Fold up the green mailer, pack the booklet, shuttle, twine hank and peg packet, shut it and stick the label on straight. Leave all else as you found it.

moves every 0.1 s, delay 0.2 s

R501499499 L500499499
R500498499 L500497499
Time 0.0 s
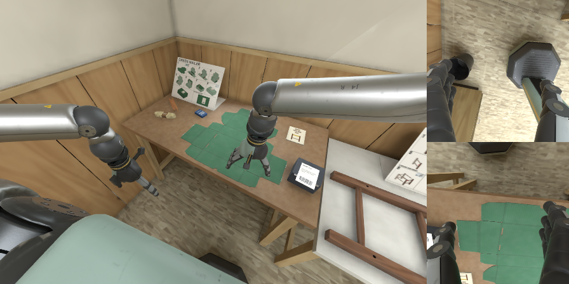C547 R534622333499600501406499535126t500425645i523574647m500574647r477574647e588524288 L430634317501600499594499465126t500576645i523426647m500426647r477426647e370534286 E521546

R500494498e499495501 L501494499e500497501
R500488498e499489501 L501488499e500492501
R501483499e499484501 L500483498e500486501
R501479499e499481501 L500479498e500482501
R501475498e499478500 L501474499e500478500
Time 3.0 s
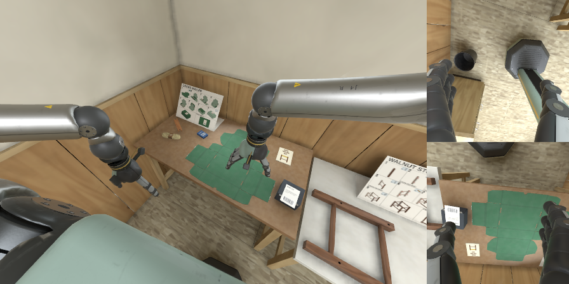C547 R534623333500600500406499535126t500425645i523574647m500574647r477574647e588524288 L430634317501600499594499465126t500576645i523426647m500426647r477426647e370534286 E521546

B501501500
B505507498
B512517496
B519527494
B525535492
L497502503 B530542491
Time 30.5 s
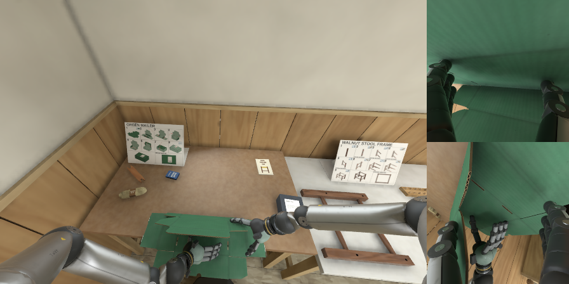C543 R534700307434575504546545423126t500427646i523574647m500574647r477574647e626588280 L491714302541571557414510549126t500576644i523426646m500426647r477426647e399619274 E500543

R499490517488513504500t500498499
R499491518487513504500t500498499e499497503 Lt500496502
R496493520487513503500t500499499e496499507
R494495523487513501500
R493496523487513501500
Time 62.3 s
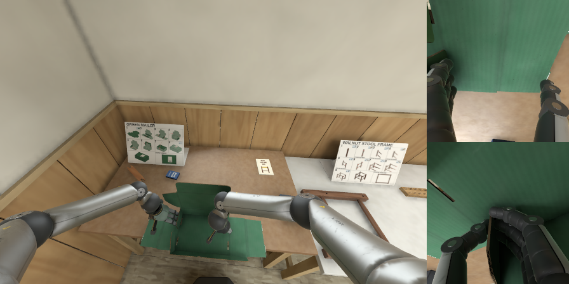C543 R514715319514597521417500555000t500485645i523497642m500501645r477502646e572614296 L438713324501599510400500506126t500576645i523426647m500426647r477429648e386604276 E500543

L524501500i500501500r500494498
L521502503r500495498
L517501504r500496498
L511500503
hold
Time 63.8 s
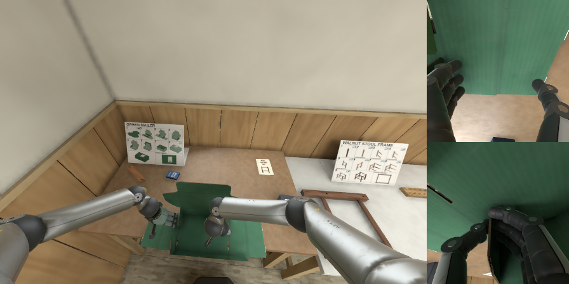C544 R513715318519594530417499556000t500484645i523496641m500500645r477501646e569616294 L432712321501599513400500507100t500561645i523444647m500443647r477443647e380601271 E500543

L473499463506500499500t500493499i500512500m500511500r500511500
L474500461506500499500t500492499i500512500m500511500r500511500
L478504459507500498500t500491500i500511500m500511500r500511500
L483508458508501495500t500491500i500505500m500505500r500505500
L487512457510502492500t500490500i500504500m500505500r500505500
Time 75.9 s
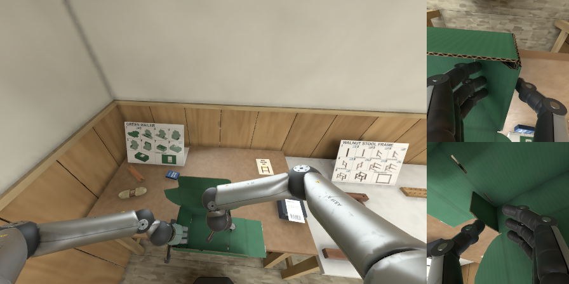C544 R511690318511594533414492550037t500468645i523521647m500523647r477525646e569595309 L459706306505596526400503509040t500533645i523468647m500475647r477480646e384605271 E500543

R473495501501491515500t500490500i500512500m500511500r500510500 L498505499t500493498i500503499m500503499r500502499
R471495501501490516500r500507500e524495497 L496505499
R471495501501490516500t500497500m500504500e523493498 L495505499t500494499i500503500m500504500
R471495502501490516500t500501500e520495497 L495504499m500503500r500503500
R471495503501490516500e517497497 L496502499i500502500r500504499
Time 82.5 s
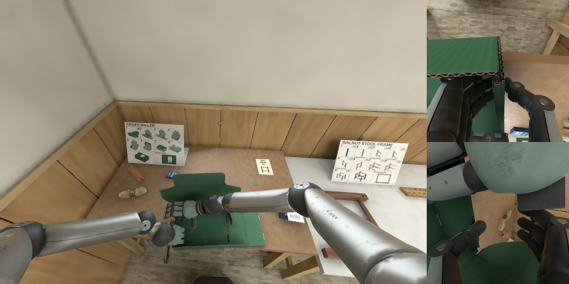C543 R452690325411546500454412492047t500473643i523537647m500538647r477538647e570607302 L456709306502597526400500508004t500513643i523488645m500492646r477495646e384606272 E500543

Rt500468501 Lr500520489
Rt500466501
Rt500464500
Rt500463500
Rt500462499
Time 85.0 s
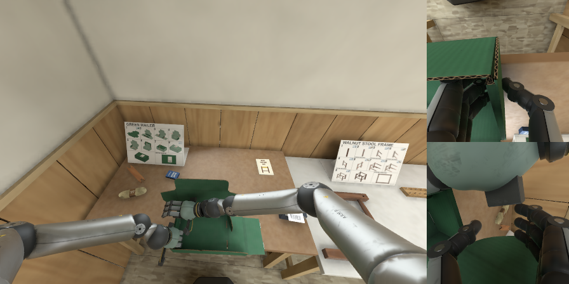C544 R451683323412547510452412498049t500466645i523533647m500533647r477533646e576606301 L455709304506597525402500522004t500513643i523487645m500491646r477495646e381603270 E500543

L499499502t500478489i500513495m500514494r500518490
Lt500483492i500510496m500512495r500515492
Lt500481491i500511495m500513494r500517491
Lt500478489i500512495m500514493r500518490
Lt500475487i500514494m500516493r500520489
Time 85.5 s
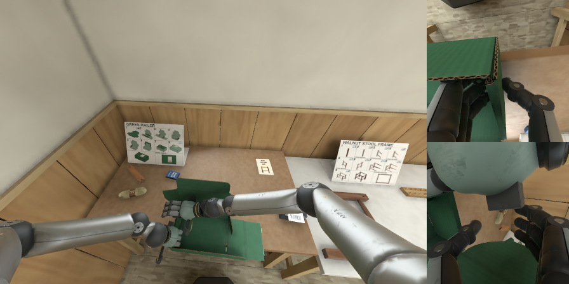C544 R451683323412547510452412498049t500466645i523533647m500533647r477533646e576606301 L454709305507597525404500527004t500513643i523487645m500491646r477495646e381602270 E500543

hold
R505498499500500499500t500496500i500503500m500504500r500503500 L501499499500498500500t500487494i500507497m500508496r500510495
R512495498501501497500t500493500i500507500m500507500r500507500e508491505 L501499499500493500500t500501500i500501500m500500499r500501500
R518493498501501496500t500490500i500510500m500510500r500510500 L501499499500489500500i500499500m500499500r500499500
R519493498500501496500t500488500i500511500m500511500r500511500 L501499499500488500500t500501500
R527494497500501495500t500488500i500511500m500511500r500512500 L501499499500491501500i500498500m500499500r500501499e505503503
R539494494500501492500t500487500i500512500m500512500r500512500 L501499500500495501500t500501500i500498500m500499500r500501499
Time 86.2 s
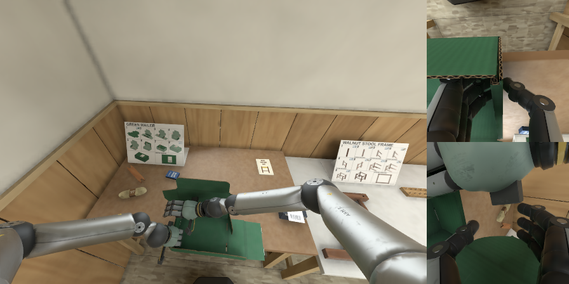C544 R457682322415551511449414498064t500459645i523540647m500540647r477540647e582602303 L454709305504597525401500516007t500515644i523487645m500490647r477492647e382604270 E500543

R548494493500500491500t500487500i500512500m500512500r500512500 L502499499t500504500i500494501m500495500r500497499
R551495492500500490500t500487500i500512500m500512500r500511500e535475499 L503499499t500511500i500490501m500488500r500488499
R551495491500501489500t500487500i500511500m500511500r500511500e533474498 Lt500516500i500487501m500486500r500480498
R550496490499501489500t500488500i500511500m500511500r500511500e531475495 L502499499t500515501i500487501m500486500r500482500
R549499488499500489500t500489500i500511499m500511499r500511499e528478493 L505493503497500500500t500513501i500487500m500487500r500485501e506498511
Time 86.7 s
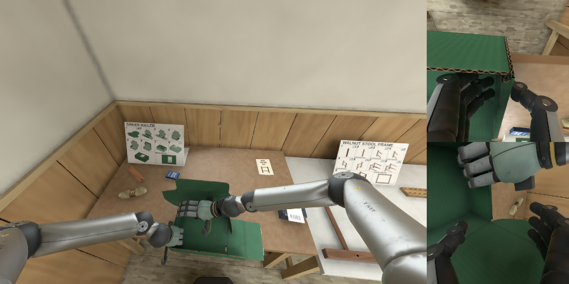C544 R479679320424564513436423499100t500441645i523558647m500558647r477558647e599591302 L455709305502597525400500509021t500521644i523479646m500482647r477485646e383605271 E500543

R547502484499500487500t500489500i500510500m500509500r500509500e524481492 L510480512491500500500t500512501i500487500m500488500r500489501e515496525
R547506480499501486500i500507500m500507500r500507500e521483492 L514469521487500501500t500512500i500488500m500488500r500489500e524495535
R546508480499501486500i500503500e518485492 L514466523485500502500t500512500i500488500m500488500r500489500e528490540
R546508479499501486500m500501500e517487492 L519470518487500502500t500513500i500488500m500488500r500488500e531486542
R545508478499501486500e515489492 L526479511490500501500t500513500i500488500m500488500r500488500e533485540
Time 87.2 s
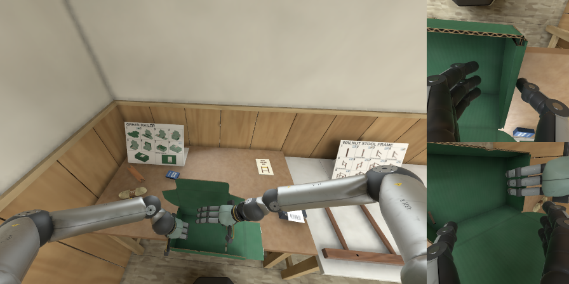C544 R505681312441579513420440501126t500425645i523574647m500574647r477574647e613581297 L459700311502599512400501510059t500540645i523460647m500463647r477463646e391602284 E500543

R543507476500502486500e514492490 L531490503494500501500t500513500i500488500m500488500r500488500e534487534
R541507472500502486500e515501484 L534500499t500512500i500488500m500488500r500488500e535489529
R536508467499501486500e513505485 L527513497i500493500e529497518
R531508461499501487500e508506490 L514527498t500504500e519508505
R525507458499501488500e507509488 L504537499t500501500i500501500e511518494
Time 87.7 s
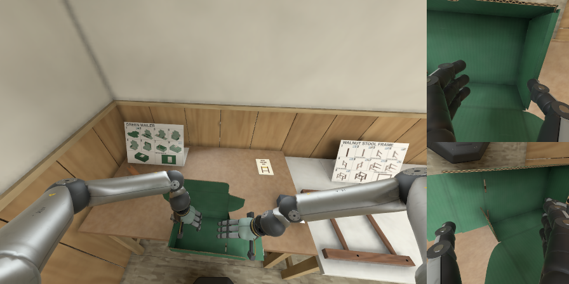C544 R529685299463592513407462504126t500424645i523574647m500574647r477574647e622579289 L474694314501600500400501510095t500558645i523442647m500445647r477445647e407597299 E500543

R523507455499501489500e507514485 L499539499e508521489
R522507456499501489500e505515486 L498533499
R523508455499501489500e504518484 L499526498
R520514462499501489500e498521489 L500516499
R514525474499501490500e488524499 L499507499
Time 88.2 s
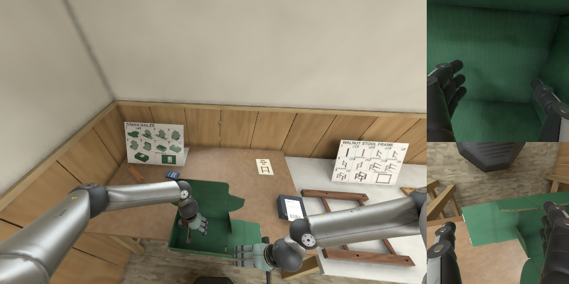C544 R544690277484598512402483507126t500424645i523574647m500574647r477574647e626586281 L476713314501600499400501510099t500560645i523441647m500443647r477442647e413605296 E500543

R506533486499501491500e479526508
R501537494499501493500e474526510
R498529499500501495500e481520507
R499514499
Li500501500
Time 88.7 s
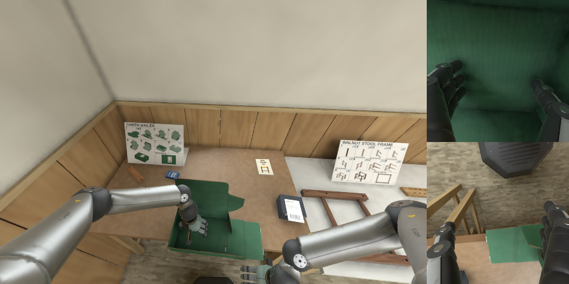C544 R550705267500599511400499509126t500424645i523574647m500574647r477574647e616598283 L476716314501600500400501510100t500560645i523441647m500442647r477442647e413606296 E500543

hold
hold
Li500501499
hold
R498499499 L499500499
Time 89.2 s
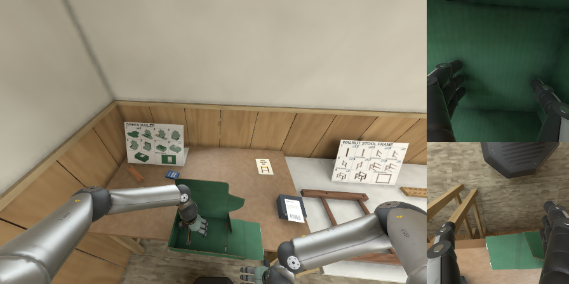C544 R549707267501599511400500509126t500424645i523574647m500574647r477574647e616599283 L476715314501600500400501510100t500560645i523442646m500442647r477442647e413606296 E500543

hold
R499500499 Li500499501
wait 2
L499501499
L499503499i500501500
L499506499
L499507499
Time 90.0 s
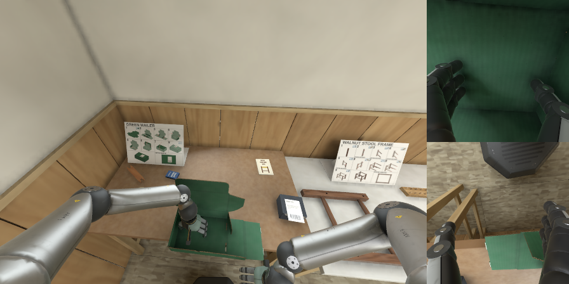C544 R549707267501599511400500509126t500424645i523574647m500574647r477574647e616599283 L476716314501600500400501510100t500560645i523441647m500442647r477442647e413606296 E500543

L499508499i500501500
Lt500499500
Lr500499500
hold
Lt500498500
R500500502
R499505510 Lr500498500
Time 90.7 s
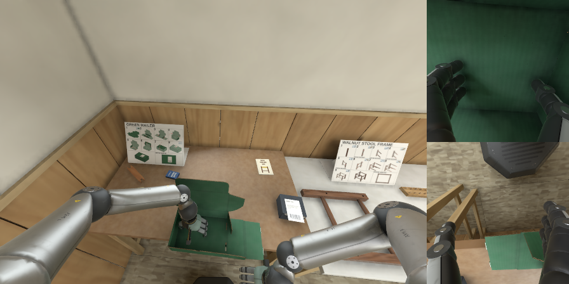C543 R549707267501599511400500509126t500424645i523574647m500574647r477574647e616599284 L476716315502600500400502510100t500561645i523442646m500442646r477443646e413606296 E500543

R499511519
R499511524 L499508499t500497501m500499500
R500507526
R498503527e493495511
R497501528499499500500
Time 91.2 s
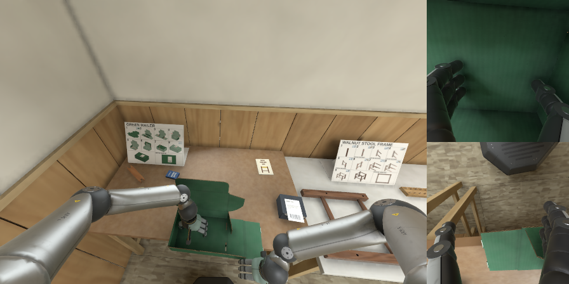C543 R549711277501599511400500509126t500424645i523574647m500574647r477574647e614599286 L476716315502600500400502510101t500561644i523442646m500442646r477442646e413606296 E500543

R495500528
R492499527498501500500
R485499525497501500500 Lt500497501i500501501
R481500521496500500500 Lt500496501r500498500
R478501517496500500500r500501499
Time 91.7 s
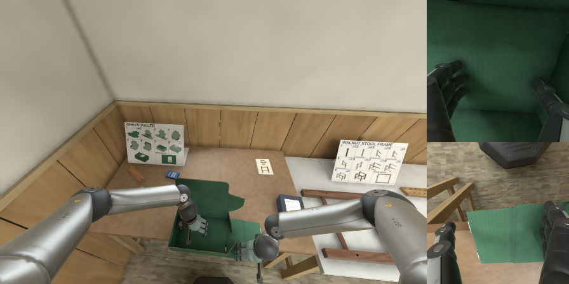C543 R545712292500600508400500509126t500424645i523574647m500574647r477573647e608597292 L476716315502600500400502510100t500561644i523442646m500442646r477442646e412606296 E500543

R476501516496500500500
R474502513496500500500r500502499
R474502509497500500500e472505513 Lt500496502r500498501
R474503504i500505498
R478503500i500506498 Lm500499501
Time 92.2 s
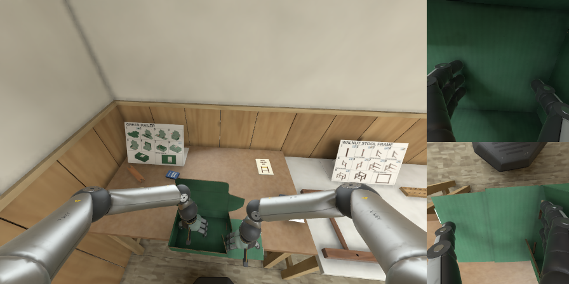C543 R532713299500600501400500508126t500424645i523569648m500574647r477574646e595600299 L476716315502600500400502510100t500560645i523442647m500442646r477442646e413606296 E500543

R481502496i500506498 L499509499m500500501r500497500
R484501494i500505498 Lt500496501m500501500
R490501496 L499508499
hold
Ri500502499 Li500502501m500501500
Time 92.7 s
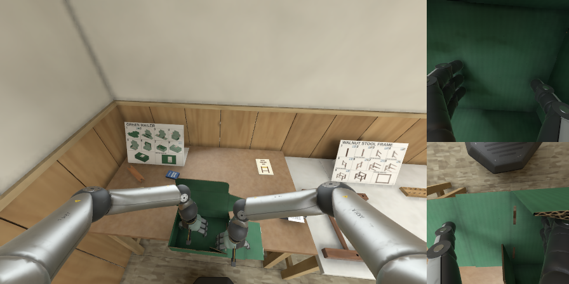C543 R523714298500600500400500508126t500424645i523575646m500574647r477574646e587604300 L476716315501600500400501510101t500560645i523441647m500441647r477442647e413606296 E500543

R500499499i500501499 Lt500496500m500501500
R502499499t500502500i500498500m500499500r500497501 Li500503500
R514497502t500505500i500494501m500495500r500494501
R527494503501500500500t500508500i500490501m500492500r500491501
R534494500502500500500t500510500i500488501m500490500r500490500
R535496497503500500500t500509499i500489499m500490499r500490499e530488491
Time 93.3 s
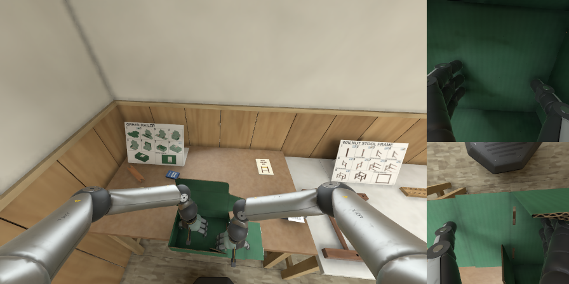C544 R527713298500600501400500508124t500428646i523572647m500570647r477570647e593601299 L476716315501600500400501510100t500559645i523441646m500441646r477441647e413606296 E500543

R536497497508500499500t500508499i500490499m500490499r500490499e533487488 Li500503501
R537496495512500499500t500507499i500490499m500490499r500490499e536488482 Lr500498500
R539497485512500499500t500506500i500490500m500489500r500490500e539490475
R535500476511500500500t500507500i500489500m500489500r500489500e537492472 Lr500499500
R525504472509500501500t500508499i500488500m500489500r500489500e532497469
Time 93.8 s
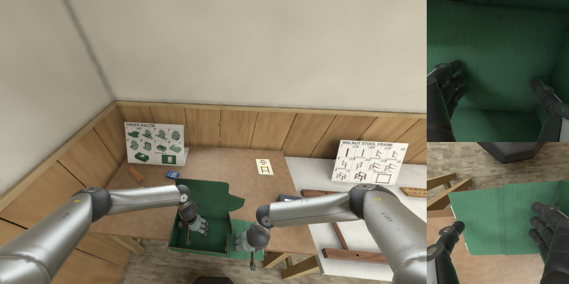C544 R547711297501599514400500508096t500441645i523554646m500554646r477554646e612595291 L476716315502600500400502510100t500560645i523441646m500442646r477442647e413606296 E500543

R516506472509499503500t500509500i500488500m500489500r500489500e525501469 Li500504501
R510507472509498504500t500509500i500495500m500495500r500495500e519505471
R506508472509498504500t500509500i500495500m500495500r500495500e511511475
R502510472509498505500t500510500i500496500m500495500r500495500e504517477 L499508498
R501512473509498506500t500510500e498522476 Lt500496502m500501501
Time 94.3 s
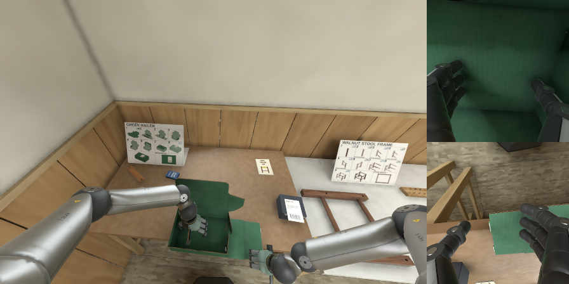C543 R558713282498595530400496507071t500451645i523540646m500540646r477540646e623597276 L476716315502600500400502510100t500560645i523442646m500442646r477442647e412606296 E500543

R500520479511497508500t500502500i500497500e494529472
R498530488514496510500t500512498i500491499m500492499r500492499e490534468
R496535499514495509500t500502500i500499500m500499500r500499500e486533469
R494535509513495508500t500505499i500499500m500499500r500499500e485528473 Lr500501500
R494530517510495507500t500499501i500504501m500503501r500503501e487521478
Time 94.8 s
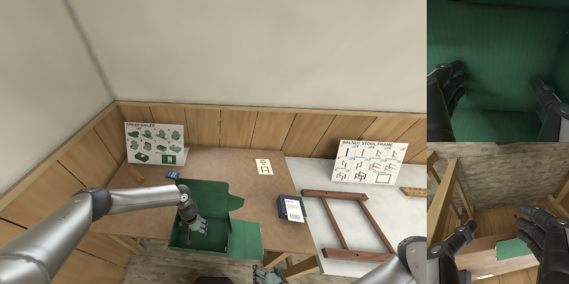C543 R558724272484587547402482499052t500463645i523532646m500533646r477533646e620611261 L476715315501600500400501510100t500560645i523442647m500443647r477441647e413606297 E500543

R495522520506496506500e492513484 Lt500495500
R498511523504498504500r500502500e496505495
R499502523502498503500m500501500 Li500502501m500499500
R500489517
R501477507
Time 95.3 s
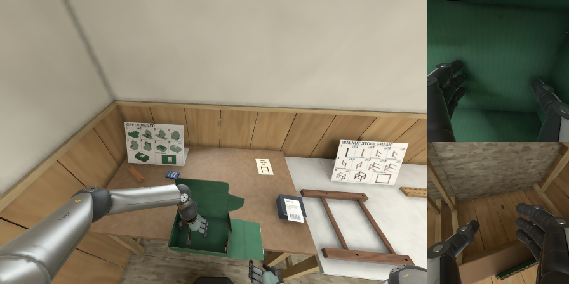C543 R557736282472577557404473489054t500463645i523535647m500535647r477535647e616617255 L476716315502600500400502510100t500560645i523442647m500443647r477442647e413606297 E500543

R502471501 Lt500495501
R501470500 Lr500501500
R496470500
R491470501
R487471503498500501500e509486505 Lr500501500
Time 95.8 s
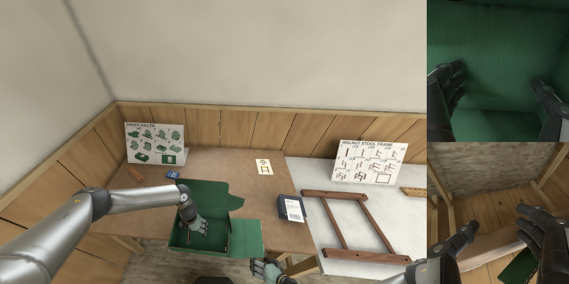C543 R557723285471577556405472489055t500463645i523536647m500535647r477536647e625608256 L476716315502600500400502510100t500560645i523442647m500442647r477441647e412606297 E500543

R486472505497500500500e508486508
R485474511496501500500 L499509498r500501500
R484476515494501500500
R484478517492501499500
R484478517491501499500r500504501 Lt500494501
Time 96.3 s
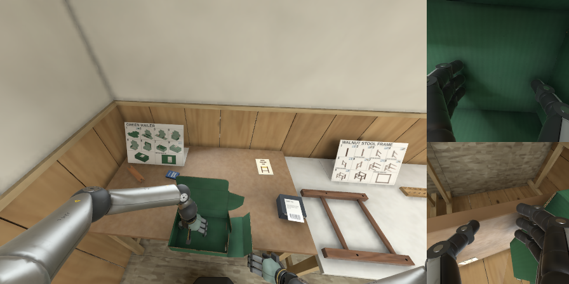C543 R551709288471580553404472491055t500463645i523536647m500535647r477533646e629601259 L475716315502600500400502509100t500560645i523442647m500442647r477442646e412606297 E500543

R482480515491501499500m500504500
R479481514492501499500r500501500
R477482514492501498500m500501500
R477483513491501498500i500506500
R477484511491501498500
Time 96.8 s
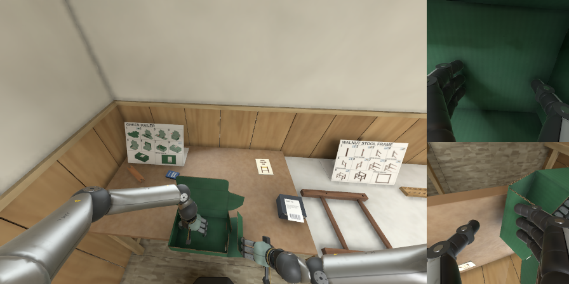C543 R542699296474587541404473496055t500463645i523531646m500536647r477536647e629595267 L475716315502600500400502509100t500560645i523442647m500442647r477442646e412606297 E500543

R476486509492501497500i500507501 Lr500501501
R474489508494501497500i500506501
R473492507495501497500e470510531 L499508498
R473495505496501497500i500501500e468511529 Li500502500
R472498503497501498500i500498500e467513524 L499508498500500501500m500499500
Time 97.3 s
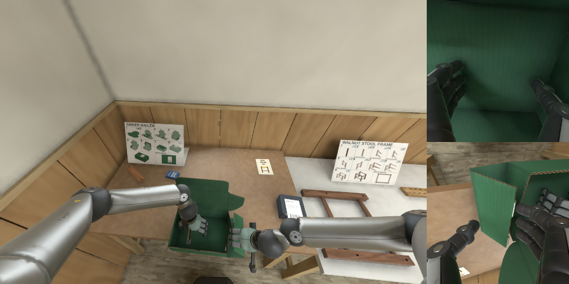C543 R529691301477593530403476500056t500462645i523538647m500536647r477536647e619597281 L476716315502600500400502509100t500560645i523442647m500442647r477442647e413606296 E500543

R472504500t500501499e469515518
R473509498i500498500 Lt500494502
R482514494t500502499
R491516491500500502500
R498511492t500502500 Lr500502500
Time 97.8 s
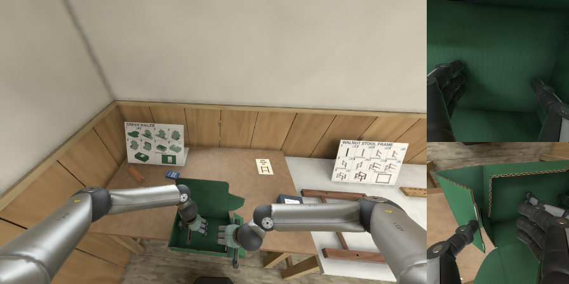C544 R515692301479594527402478502056t500462645i523537647m500536647r477536647e605604289 L476716315501600500400501509100t500560645i523442646m500442647r477442647e413606296 E500543

Rt500502500 Li500503501
R500501500 Lt500494501
Lm500499501
hold
hold
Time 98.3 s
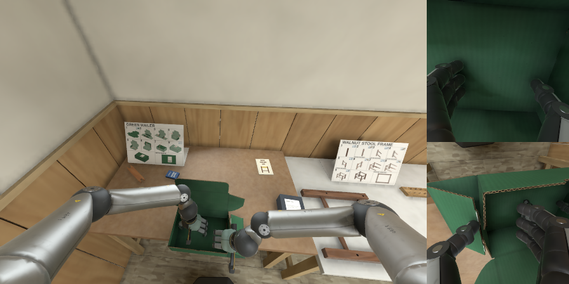C543 R514696299478594527403477502055t500463645i523536647m500536647r477536647e606606287 L476716315501600500400501509100t500560645i523442646m500442646r477442646e413606296 E500543

R502497498500498506500
R505494497501496513500 Lt500494500
R507492498502496517500e536481479 Lt500495500
R507492498502496518500t500501501e532482478
R507492499502495518500
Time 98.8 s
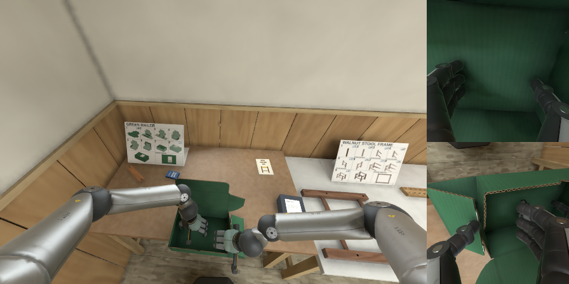C544 R516695298467590527406466499055t500463645i523536647m500535647r477536647e616600282 L476716315501600500400501509100t500559645i523442647m500441647r477442647e413606296 E500543

R508492498502495518500
R513489498502496517500t500501500
R517486497501496515500 L499509498
R520485498501496514500 Lr500500501
R521486498501497513500 Lt500495501
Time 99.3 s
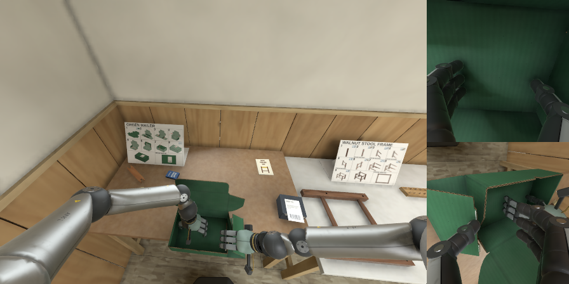C543 R521690298438575525422439490054t500464645i523536647m500535647r477536647e630592270 L476716315502600500400502509100t500559645i523442647m500442647r477443647e413606296 E500543

R523488497501498510500 Lm500501500
R525491497501499506500t500500499
R524499498500500501500
R521506498499500498500t500499500
R512506499500500498500
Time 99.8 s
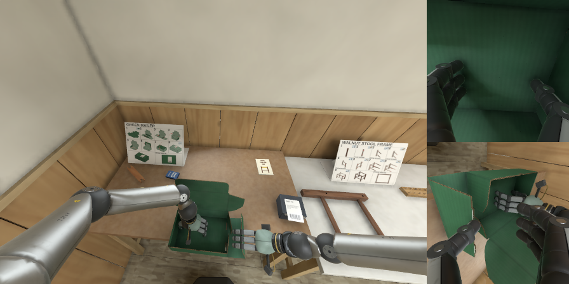C543 R533683297426563524434427486054t500464645i523536647m500535647r477536647e638584260 L475716315502600500400502509100t500560645i523442647m500442647r477443647e412606296 E500543

R504503499 Lr500499500
hold
R499500500 Lt500495502
hold
hold
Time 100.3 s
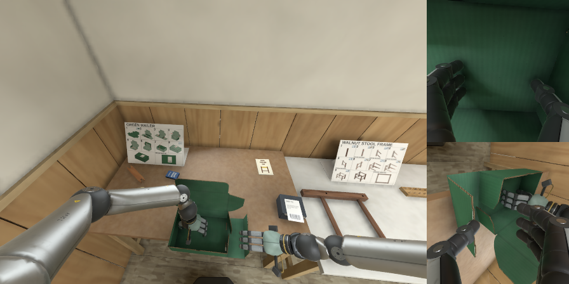C543 R538685296427564524432428486055t500463645i523536647m500535647r477536647e638583259 L476716315502600500400502509100t500560645i523442647m500442647r477443647e412606296 E500543

L499509498r500498500
R498500501 L499508498t500495501
hold
hold
hold
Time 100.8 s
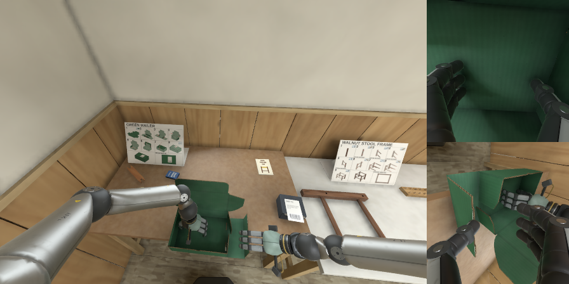C543 R538685296427564524432428486055t500463645i523536647m500535647r477536647e638583259 L476716315501600500400501509100t500560645i523442647m500442647r477443647e413606296 E500543

R502492509498502493500t500501500i500498500m500499500r500498500 Lr500497500
R503486518496503487500t500505500i500495500m500495500r500495500 Lt500495500i500502500
R500490519496504483500t500508500i500491500m500492500r500492500e497491519
R497498515496504482500t500511500i500489500m500489500r500490500
R495502513495503482500t500512500i500488500m500489500r500489500 Lr500497500
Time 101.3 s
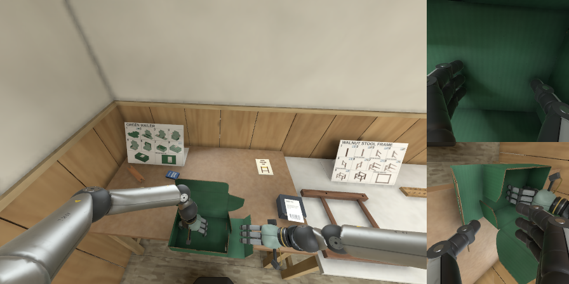C543 R539682302439576524421439492048t500466645i523532647m500532647r477532647e638580263 L475716315501600500400501509100t500560645i523442646m500442647r477443647e412606297 E500543

R495503512495503482500t500512500i500489500m500488500r500488500 L499508498
R494503512495504481500t500504499i500497499m500498499r500498499 Lr500497500
R493504513496504481500t500514495i500492497m500493498r500492498
R493508514496503481500t500502500i500497500m500498500r500497500
R492513514495503481500t500503501i500497501m500497501r500497501 Lr500496500
